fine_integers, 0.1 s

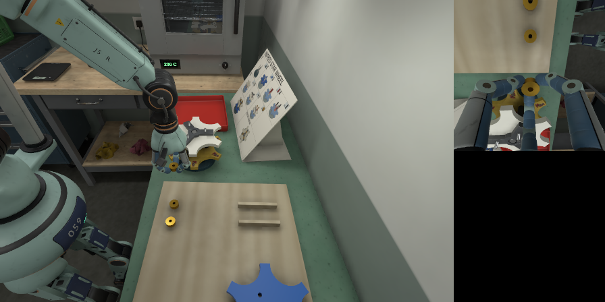R 397 105 122, 0 0 -100, -86 51 0, 21, tips 0 -17 145, 17 9 146, -17 9 146. Base. Camera 539 -347 631, 2 72 -70, 100 0 3
39676,10545,12197,15600,-27254,-45,2112,0,-1675,14538,1731,946,14619,-1676,939,14560,0,0,0

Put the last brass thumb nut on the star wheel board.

39519,10119,7497,15576,-27233,31,657,0,-312,13860,-256,-114,13451,204,47,13486,0,5,0
